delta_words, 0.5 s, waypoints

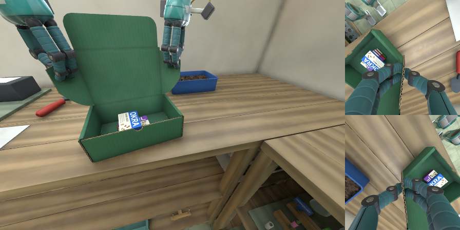R 5 67 373, -8 100 2, -38 -2 -92, 0, tips 0 -6 145, 12 7 146, -12 9 146. L -248 71 271, 3 100 6, -93 1 36, 0, tips 0 7 145, 12 -6 146, -12 -7 146. Base. Head -21 34. Camera 249, 0 56 83, 100 0 0

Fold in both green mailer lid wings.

R left 10 near 14 cw 22 open 1t500525484i500480490m500480490 L right 17 near 2 ccw 20t500475485i500517491m500520489 B500500500
